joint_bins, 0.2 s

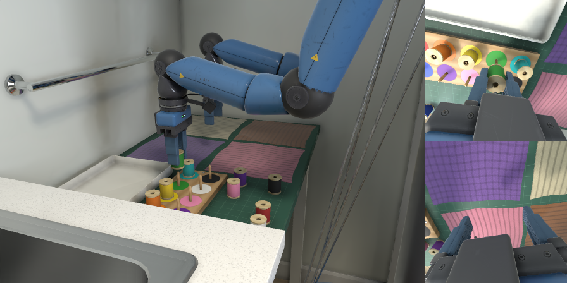R joints 1 9 98 0 -106 -1, 487 -226 112, 0 0 -100, 0 -100 0, 94. L joints -18 13 89 0 -102 13, 496 82 96, 0 0 -100, -9 -100 0, 31. Torso joints 751. Base. Camera 180 846 437, 26 -90 -35, -96 -27 -3

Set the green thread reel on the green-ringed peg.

128 128 128 128 128 128 255 128 129 124 128 131 128 74 128 128 128 128
